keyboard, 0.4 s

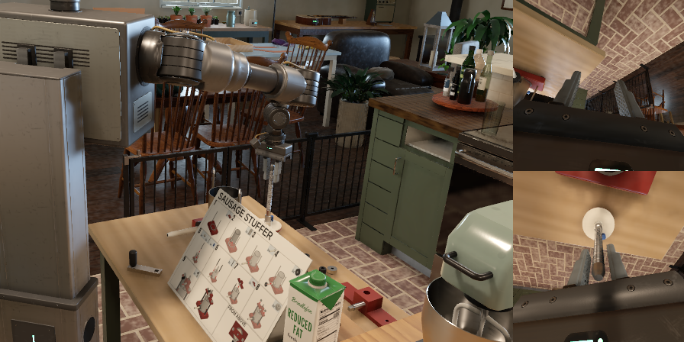R 95 663 1683, 0 100 0, -82 0 57, 27. L -553 677 1529, 32 87 39, -77 0 64, 56. Base. Camera 852, 2 36 93, 100 -7 0

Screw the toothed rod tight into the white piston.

R> r1 q18
